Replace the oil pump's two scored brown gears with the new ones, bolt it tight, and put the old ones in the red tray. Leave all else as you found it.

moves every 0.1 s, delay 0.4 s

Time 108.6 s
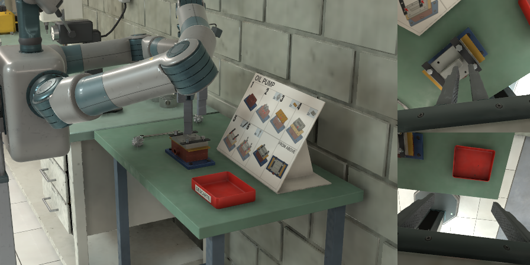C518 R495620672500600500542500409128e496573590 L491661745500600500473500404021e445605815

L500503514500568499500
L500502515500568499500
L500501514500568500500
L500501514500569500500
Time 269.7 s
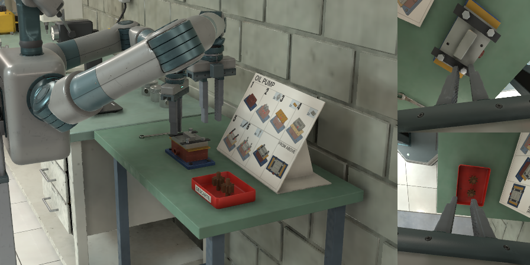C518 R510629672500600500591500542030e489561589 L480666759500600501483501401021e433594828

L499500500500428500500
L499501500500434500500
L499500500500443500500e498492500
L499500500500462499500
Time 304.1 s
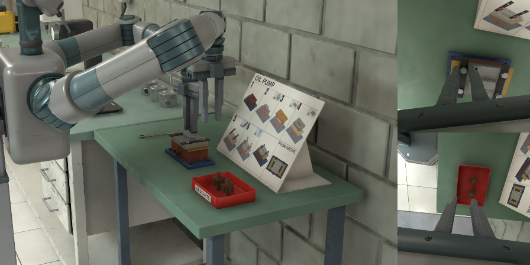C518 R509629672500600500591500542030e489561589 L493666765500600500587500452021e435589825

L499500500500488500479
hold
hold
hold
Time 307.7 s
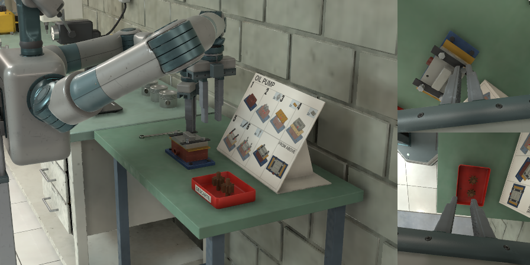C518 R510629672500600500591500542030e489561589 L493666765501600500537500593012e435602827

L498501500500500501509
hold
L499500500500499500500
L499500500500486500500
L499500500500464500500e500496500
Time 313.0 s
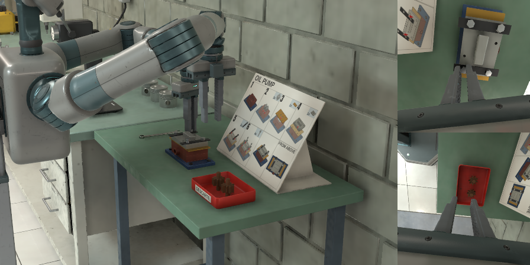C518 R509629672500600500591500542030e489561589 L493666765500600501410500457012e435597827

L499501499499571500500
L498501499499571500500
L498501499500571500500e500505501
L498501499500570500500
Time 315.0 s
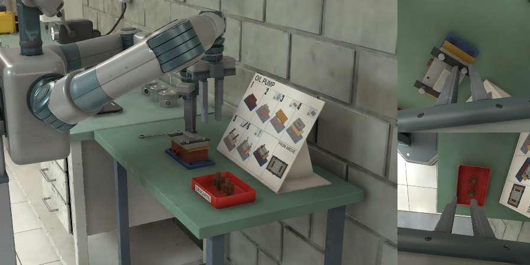C518 R509629672500600500591500542030e489561589 L493667765500600500538500593021e435602827

L499501500500428500500
L499500500500427500500
L499501500500427500500
L499500500500427500500e500493499
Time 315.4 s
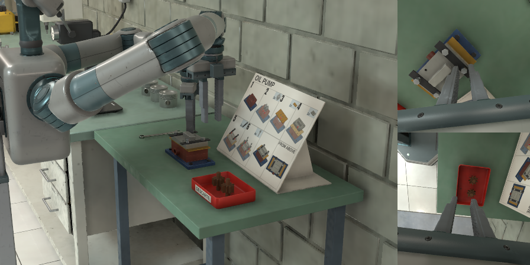C518 R509629672500600500591500542030e489561589 L493667765500600500496500600021e435601827

L499501500500428500500
L499500500500428500500
L499500500500428500500e500493499
L499500500500427500500
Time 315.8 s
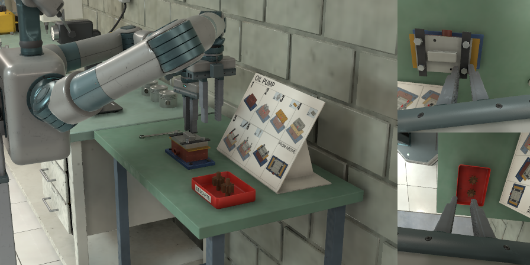C518 R509629672500600500591500542030e489561589 L493667765500600500416500554021e435599827

L499501501500427500500
L498501500500427500500e500494499
L499501501500427500500
L499500500500427500500e500490498
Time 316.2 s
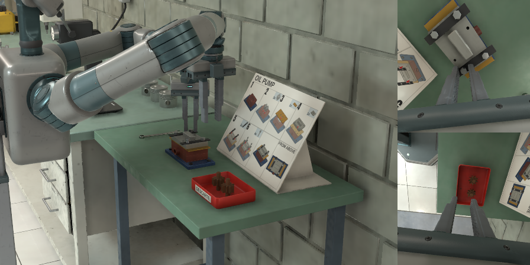C518 R510629672500600500591500542030e489561589 L493666765500600500404500472021e435597827

L499500500500427500500
L499500500500428500500
L498500500500428500500e500492498
L498501500500428500500
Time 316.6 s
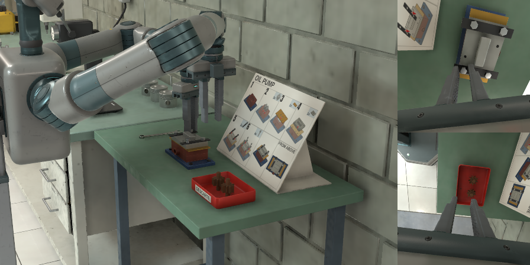C518 R509629672500600500591500542030e489561589 L493667765500600500449501414021e435595827

L499500500500427500500e499491499
L499500500500427500500
L499500500500427500500e499489498
L499501500500431500500
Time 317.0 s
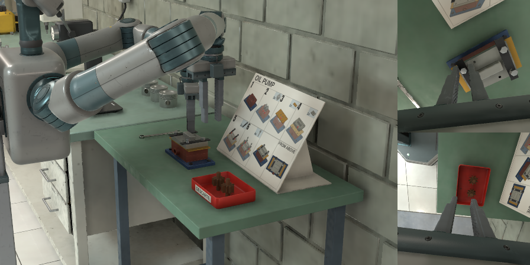C518 R509629672500600500591500542030e489561589 L493667765500600501531501405021e435592826

L499500500500438499500
L499501500500452500500
L499500500500471500500
L499501500499487500479
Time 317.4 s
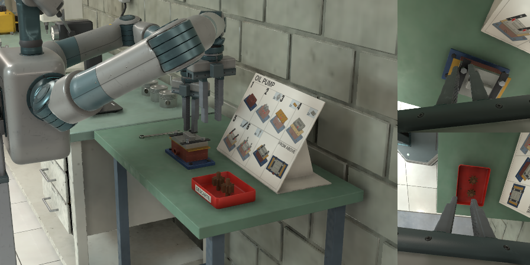C518 R509629672500600500591500542030e489561589 L493666765499600500596501471021e435589825

hold
hold
hold
L499501500500511500500e501499499
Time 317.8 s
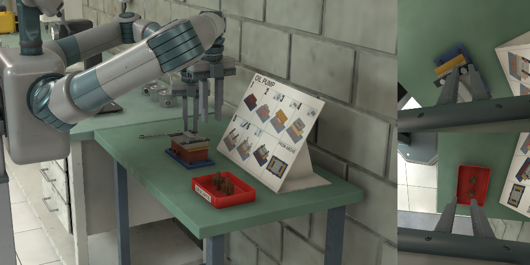C518 R509629672500600500591500542030e489561589 L493667765499600500599501514012e435588825

L499501500500534500500
L499501500500556500500
L499501500500569500500e501508501
L499501500500573500500
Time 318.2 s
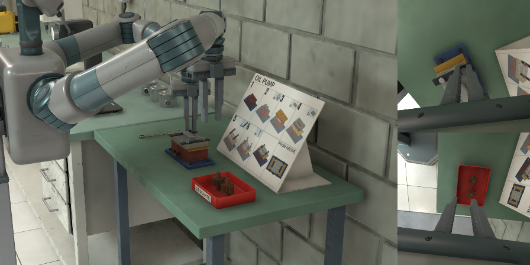C518 R509629672500600500591500542030e489561589 L493667765499600499599501514012e434588825

L499501500500574499500
L499501500500574499500e501508501
L499501500500573500500
L499501500500571500500
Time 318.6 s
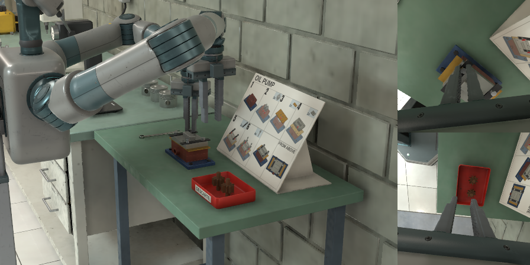C518 R509629672500600500591500542030e489561589 L493667765499600500589501454012e435590826

L499501500500571500500
L499501500500570500500e500508502
L499501500500571500500
L499501500500570500500e500504501
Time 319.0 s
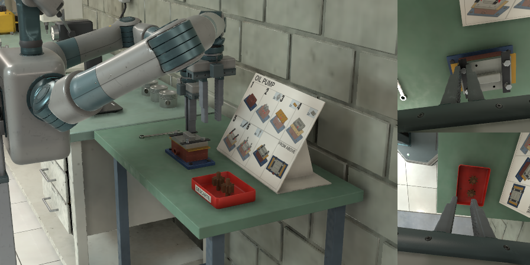C518 R509629672500600500591500542030e489561589 L493667765500600501512501401012e435593826

L499501500500571500500
L499501499500571500500
L499501499500571500500e500506501
L499501499499570500500
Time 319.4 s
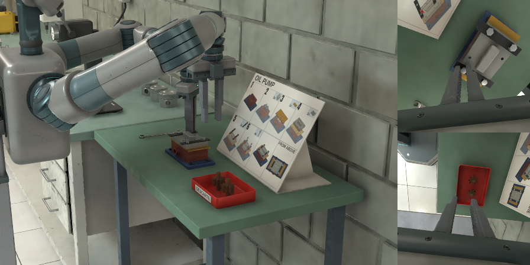C518 R509629672500600500591500542030e489561589 L493667765500600501435501424012e435596827

L499501499499570500500
L499501499499571500500e500506501
L499501499500571500500
L499501499500571500500
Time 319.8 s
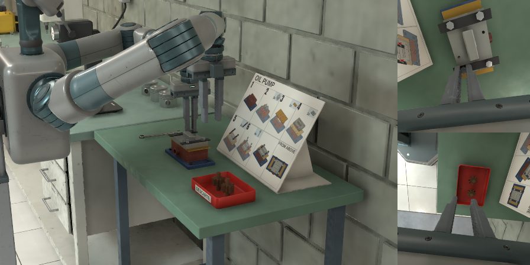C518 R509629672500600500591500542030e489561589 L493667765500600501400500497012e435598827

L499501499500570500500e500506501
L498501499499570500500
L498501499499571500500
L498501499499571500500e500503500
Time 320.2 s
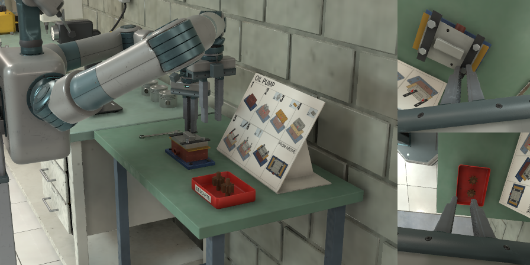C518 R509629672500600500591500542030e489561589 L493667765500600500431500572012e435600827

L498501499500559500500
L498501499500536500500
hold
hold
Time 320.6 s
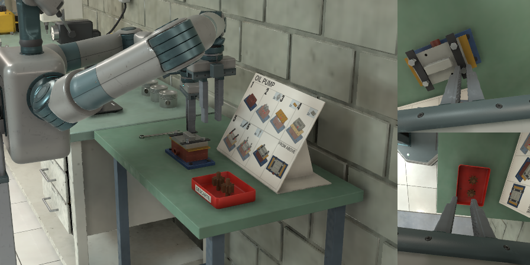C518 R510629672500600500591500542030e489561589 L493667765500600500496500600012e435602827

hold
hold
L499500500500500500500
hold
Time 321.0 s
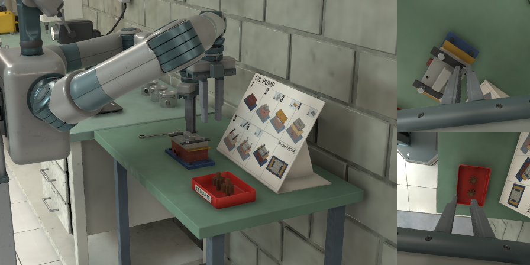C518 R510629672500600500591500542030e489561589 L493667765500600500537500593012e435602827

hold
hold
L499500500500500500510
L499500500500500500509
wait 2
L499501500500491500500
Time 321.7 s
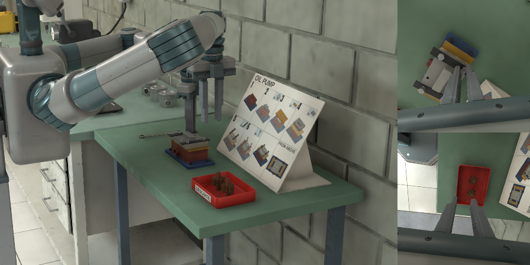C518 R509629672500600500591500542030e489561589 L493667765500600500538500593013e435602827

L498501501499469500500
L498501501499447500500
L498501501500433500500e499494500
L499501500500428500500
L499500500500427500500
